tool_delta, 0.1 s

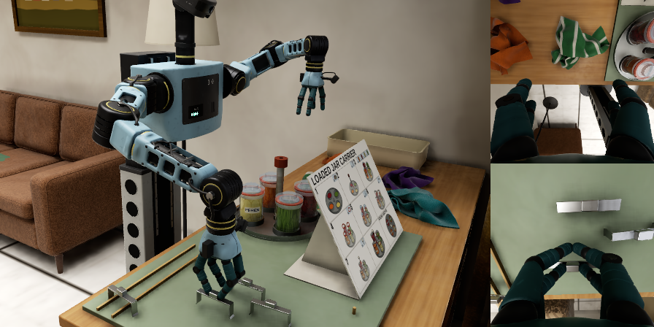R -37 542 822, 0 100 0, 84 0 -54, 0, tips 19 -6 130, 19 7 130, -19 18 131, -19 -17 131. L 245 302 1585, 0 100 0, -52 0 -86, 112, tips 19 66 131, 19 -66 131, -19 -66 131, -19 66 131. Base. Camera 611, 1 31 95, 100 -3 0

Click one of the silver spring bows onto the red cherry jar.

R500501507500500500500t500502499i500497499m500495499r500505499 L500500500 B500500500
